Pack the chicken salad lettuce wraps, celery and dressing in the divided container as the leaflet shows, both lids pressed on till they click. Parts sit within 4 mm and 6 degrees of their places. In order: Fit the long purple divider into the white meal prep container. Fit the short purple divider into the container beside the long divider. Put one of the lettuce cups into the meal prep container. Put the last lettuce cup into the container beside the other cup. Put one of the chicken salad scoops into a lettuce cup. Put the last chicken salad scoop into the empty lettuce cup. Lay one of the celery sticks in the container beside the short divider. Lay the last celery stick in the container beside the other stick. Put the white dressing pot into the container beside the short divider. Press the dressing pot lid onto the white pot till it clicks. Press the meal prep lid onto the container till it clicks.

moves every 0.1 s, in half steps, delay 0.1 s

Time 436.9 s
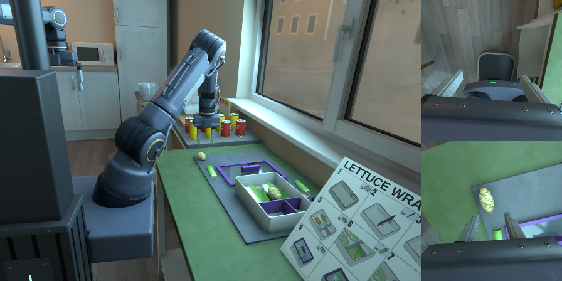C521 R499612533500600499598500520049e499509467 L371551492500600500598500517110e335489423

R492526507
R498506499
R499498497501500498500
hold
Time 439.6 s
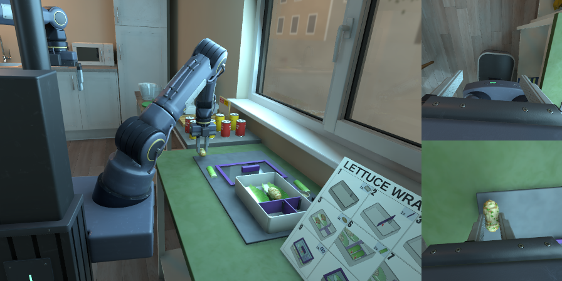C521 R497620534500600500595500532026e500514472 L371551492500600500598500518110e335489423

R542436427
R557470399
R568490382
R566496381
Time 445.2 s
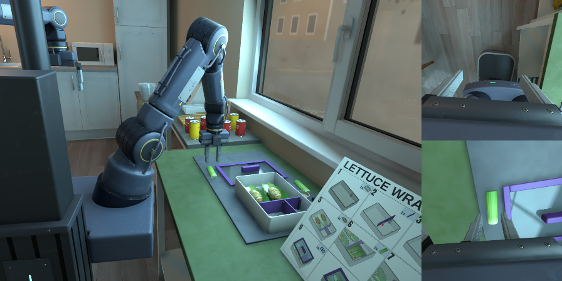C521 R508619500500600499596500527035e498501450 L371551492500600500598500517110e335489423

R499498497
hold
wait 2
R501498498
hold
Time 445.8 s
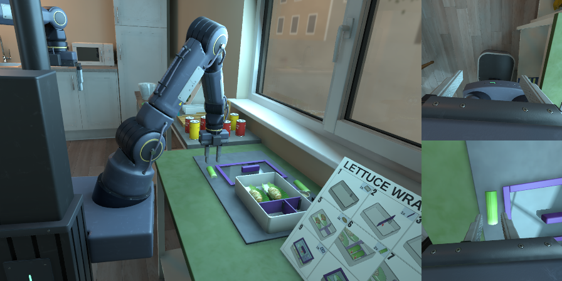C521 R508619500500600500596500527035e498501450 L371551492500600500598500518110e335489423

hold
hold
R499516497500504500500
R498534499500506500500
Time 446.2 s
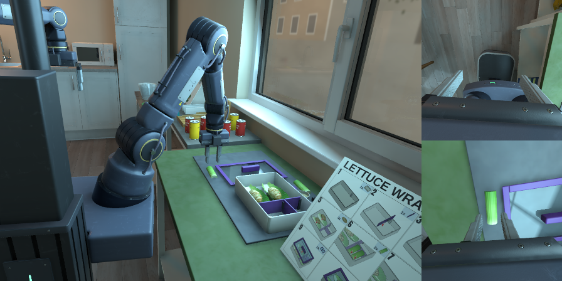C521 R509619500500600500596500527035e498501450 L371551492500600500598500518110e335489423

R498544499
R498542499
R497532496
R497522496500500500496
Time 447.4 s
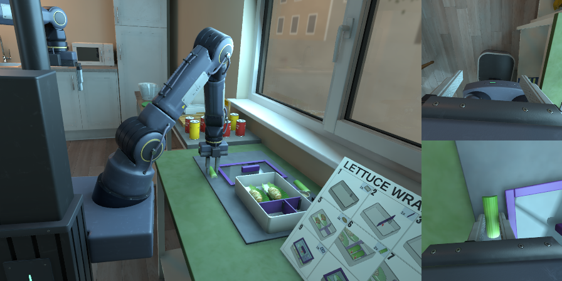C521 R508631500500600500597500524025e503507457 L371551492500600500598500518110e335489423

hold
hold
R499462497
R500424496500502500496
R508404481501510498500
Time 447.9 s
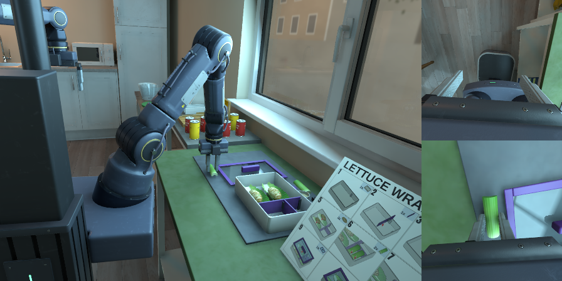C521 R509626501500600500597500524025e502506456 L371551492500600500598500517110e335489423

R520412463501520498500
R541440433501536498500
R558468406500552496500
R565488392498558495500
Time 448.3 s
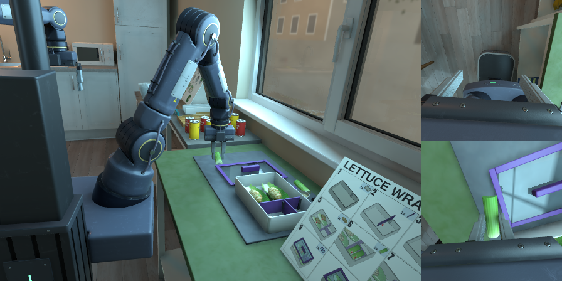C521 R515611490502600500600498504024e492496442 L371551492500600500598500517110e335489423

R568496387498560495500
R571500386499562493500
R568498387498560492500
R569498385495560493500
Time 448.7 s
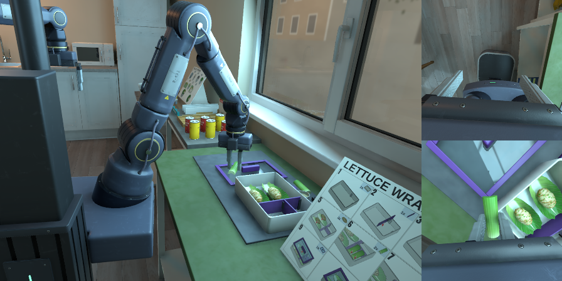C521 R529610467506600498592494460024e486492436 L371551492500600500598500518110e335489423

R568498387494560494500
R569498385496562495500
R566500386496562495500
R564500389494560494500
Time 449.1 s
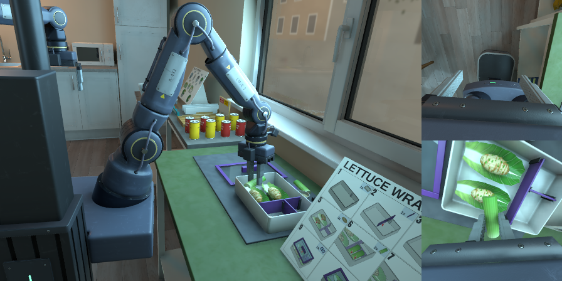C521 R544610442507599492565489425024e488493436 L371551492500600500598500518110e335489423

R559504395493554496500
R546512420495542497500e547524498
R530520445496528498500
R514514474498514499500
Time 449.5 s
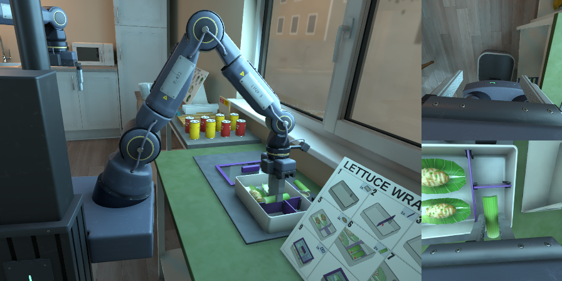C521 R555612423505599486533485407024e497498437 L371550492500600500598500517110e335489423

R502504492
hold
R498498499
hold
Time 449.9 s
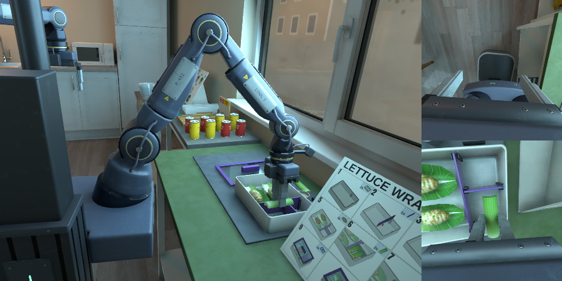C521 R556613421505599485530484406024e500499436 L371551492500600500598500518110e335489423

hold
R497498501
hold
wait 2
R499520497
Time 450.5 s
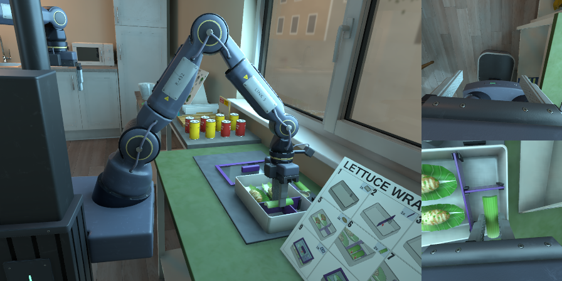C521 R556613421504599485530484406024e500499436 L371551492500600500598500517110e335489423

R501540494
R501554489
R501556489
R500546491
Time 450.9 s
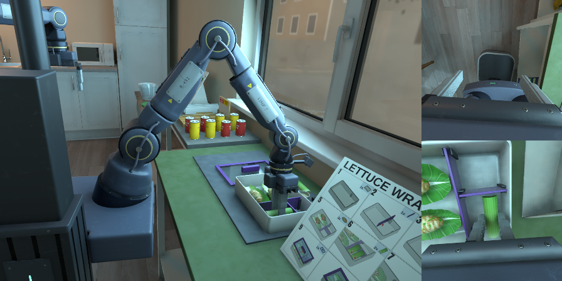C521 R557622420504599485530484406024e505503437 L371551492500600500598500517110e335489423

R500530496
R499518497
R499508497501500498510
R499502497501500498504
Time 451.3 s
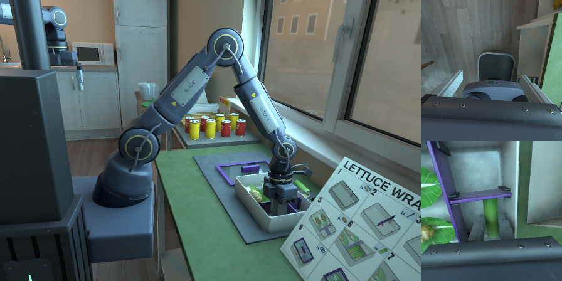C521 R557629419505599485530484406024e510507437 L371551492500600500598500518110e335489423

hold
hold
hold
hold
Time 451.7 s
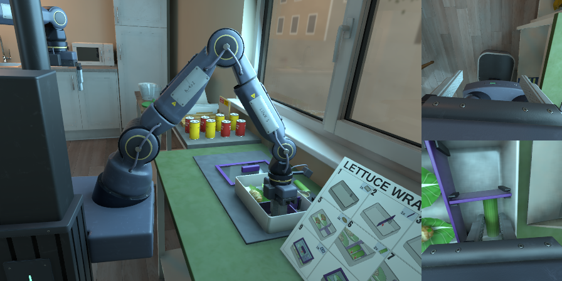C521 R557629419505599485530484406028e510507437 L371551492500600500598500518110e335489423

hold
R496476503
R495450504
R495426504
R501420507499496502500
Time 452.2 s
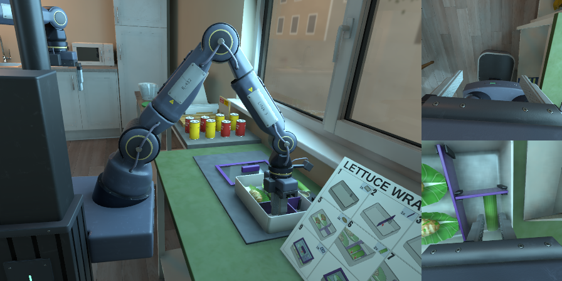C521 R557622420505599485530484406028e507504437 L371551492500600500598500517110e335489423

R517430532502478501500
R534450564504456502514
R547474589504438502500
R554492602504430502500
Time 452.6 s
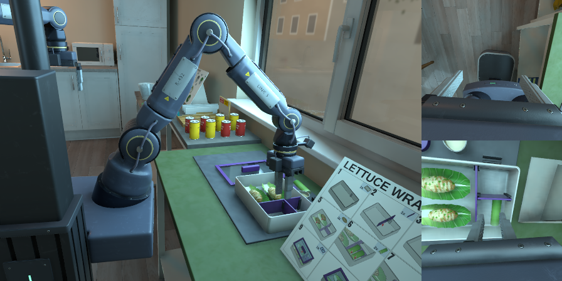C521 R562609429507599488550486415028e499499437 L371551492500600500598500518110e335489423

R556500607503428504500
R556500610503426504500
R556498607503426504500
R554498606503426504500
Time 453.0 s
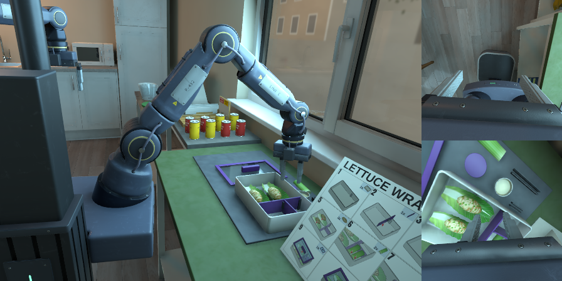C521 R574609452509599494587489453042e506504440 L371551492500600500598500517110e335489423

R554498606503426504500
R553502604503428504500
R549514595501434503500
R540530578501446503500
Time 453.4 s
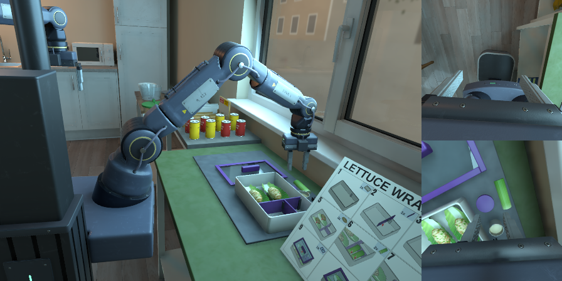C521 R586610475507600500600493505042e516515445 L371551492500600500598500517110e335489423

R523540549500466500500
R511542522501482498500e524538506
R503526506
hold
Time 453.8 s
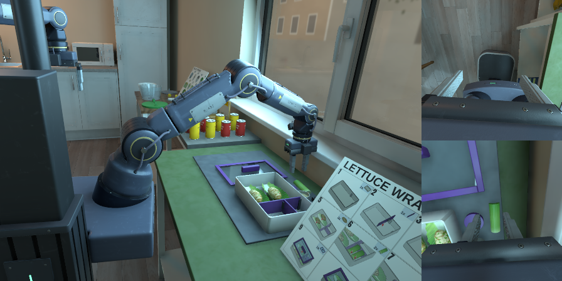C521 R591618485506600501596494527042e524527450 L371551492500600500598500517110e335489423

R498498499
hold
hold
hold
R499496497
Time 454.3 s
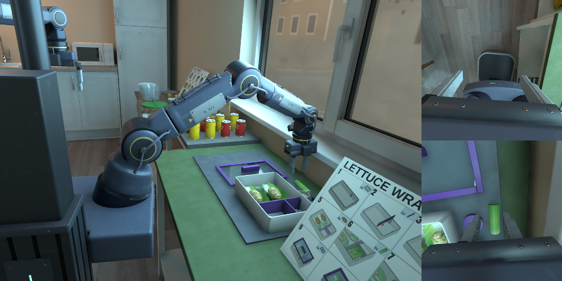C521 R591619485506600502596494527042e524528450 L371551492500600500598500518110e335489423

hold
R499496497
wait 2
R502516496
R505534496
R504544497
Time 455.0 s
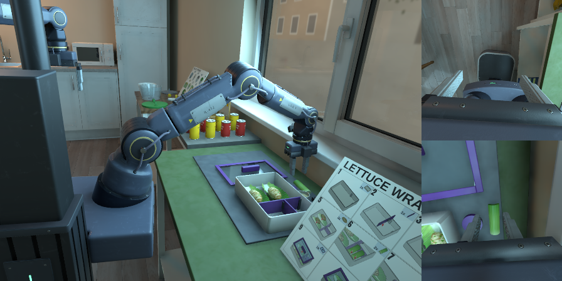C521 R591621484506600502596494527042e525528450 L371551492500600500598500518110e335489423

R503544499
R501534498
R499520497500500500496
R497510496
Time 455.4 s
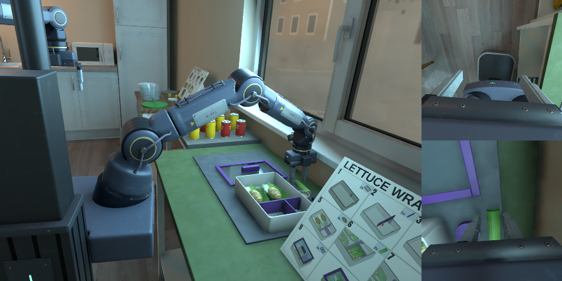C521 R592629484506600502596494527042e527534451 L371551492500600500598500517110e335489423

R498506499
R498502499
hold
R499498497500500500496
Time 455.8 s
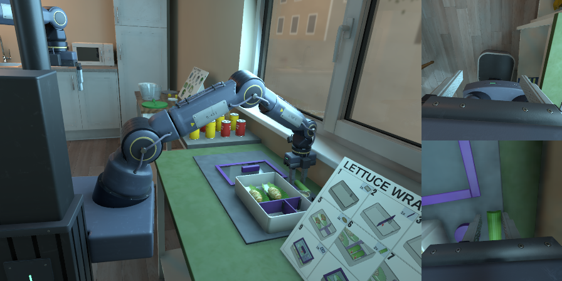C521 R592631484506600501596494527038e528535451 L371551492500600500598500518110e335489423

hold
R498498499500500500496
hold
R498498499500500500496
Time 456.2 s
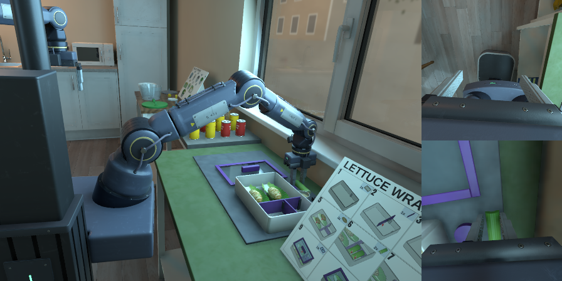C521 R592631484506600501596494527030e528535451 L371551492500600500598500518110e335489423

hold
R499498497500500500496
hold
hold
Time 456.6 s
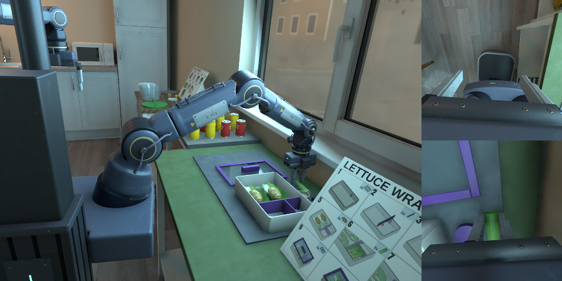C521 R592631484506600501596494527025e528535451 L371551492500600500598500518110e335489423

hold
R498474499501500498496
R498448499
R498422499
R495414493501504503500
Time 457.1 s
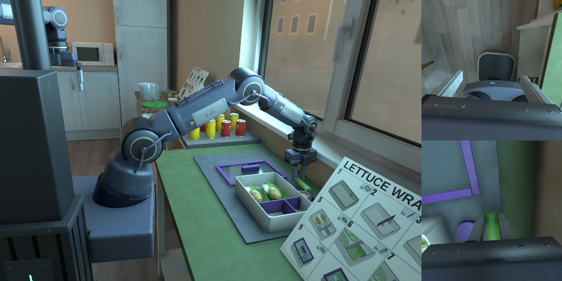C521 R592626484507600501596493527025e527532450 L371551492500600500598500517110e335489423

R483416468502522505500
R467434439505542507500
R453460411506562510500
R444484393508576511500
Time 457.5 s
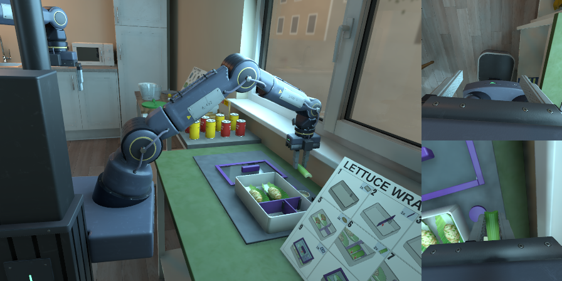C521 R589610478504600502599495512024e521521446 L371551492500600500598500517110e335489423

R442498389510580510500
R441498386513584509500
R442498389514582508500
R444498390515580506500
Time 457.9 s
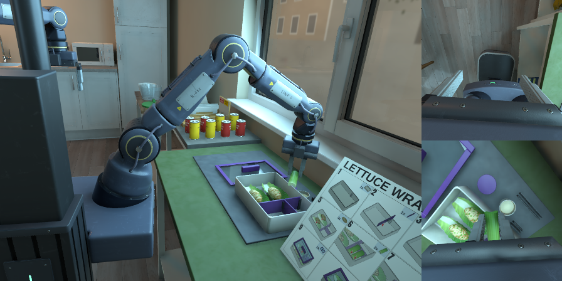C521 R577608455500600509589504454024e511508437 L371551492500600500598500518110e335489423

R446500389514580503500
R451502398512576502500
R462510423509558500500
R475516445505538498500
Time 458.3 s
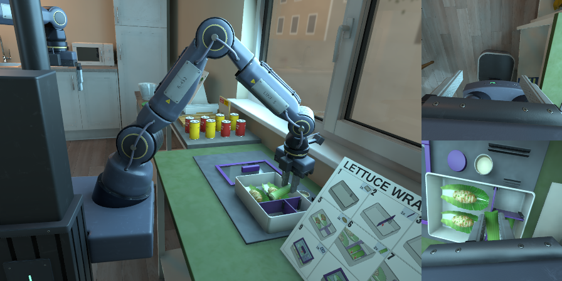C521 R566608433506598518549513414024e502501432 L371551492500600500598500518110e335489423

R487512473503518499500
hold
hold
hold
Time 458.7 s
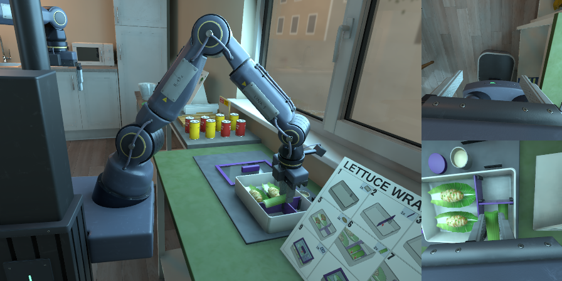C521 R562611426510598520532515407024e502500430 L371551492500600500598500518110e335489423

hold
hold
R497498501
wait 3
R498520504
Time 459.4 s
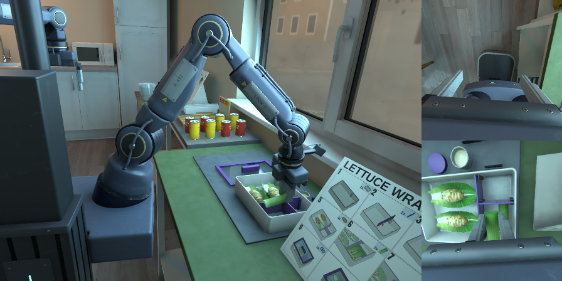C521 R562611426510598519532515407024e501500430 L371551492500600500598500518110e335489423

R496540507
R495552509
R496554507
R495544504
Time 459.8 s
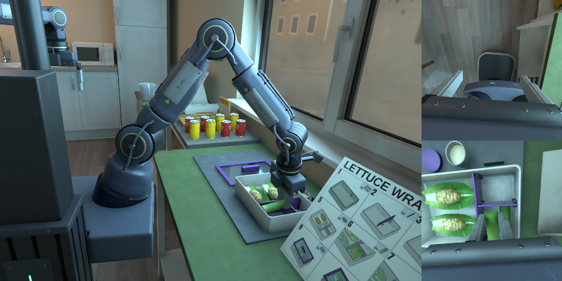C521 R562618427510598519532515407024e505503430 L371551492500600500598500517110e335489423

R496530503
R496516503
R497508501500500500510
R498502499500500500504
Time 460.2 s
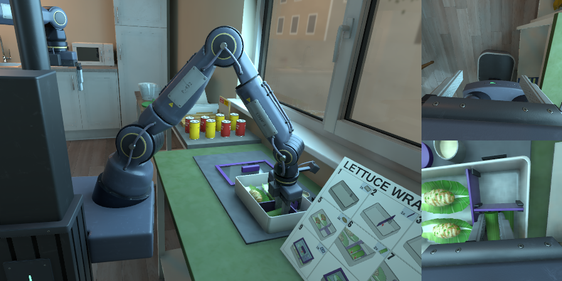C521 R562626428510598519533515407024e510506429 L371551492500600500598500518110e335489423

hold
hold
R498498499
hold
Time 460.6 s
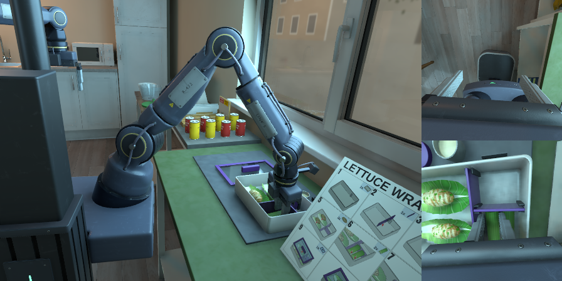C521 R562626428510598519533515407028e510507429 L371551492500600500598500518110e335489423

hold
R497482496
R495462493
R495440493
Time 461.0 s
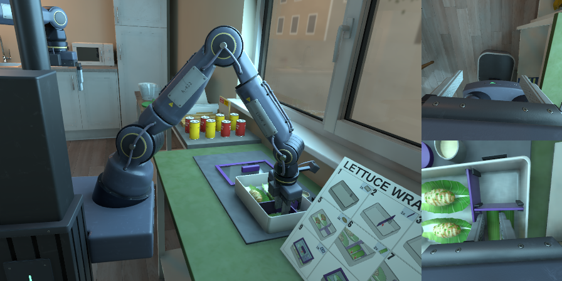C521 R562624428510598519533515407028e509506429 L372551492500600500598500517110e335489423

R501430498
R523438524496500503500
R549454552490500506528
R569474574485500508500e530522521
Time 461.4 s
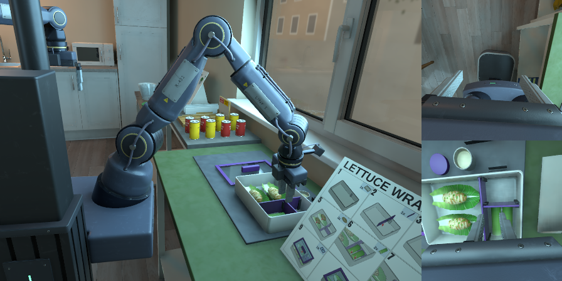C521 R564611431509598518532514406028e502501432 L371551492500600500598500518110e335489423

R577492580482502508500
R577504580482502508500
R573510576485502508500
R554522556488502505500
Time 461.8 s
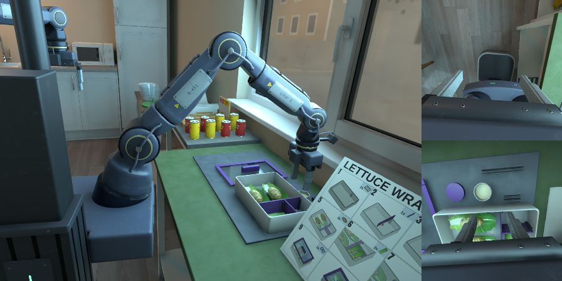C521 R581610448502600504531504405056e511508438 L371551492500600500598500517110e335489423

R530530532494500503500
R511522513
hold
hold
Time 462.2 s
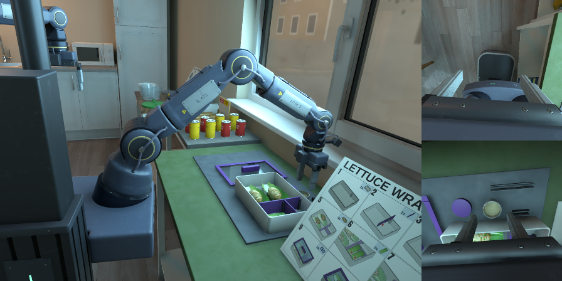C521 R587615454499600500531500405056e519518443 L371551492500600500598500517110e335489423

hold
R501522498
R499544497500500500496
R499546497
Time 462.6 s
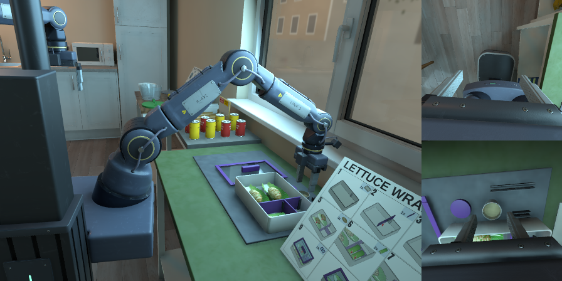C521 R587618454500600500531500405056e520519443 L371551492500600500598500518110e335489423

R498534499501500498496
R498520499
R498512499
R499504497
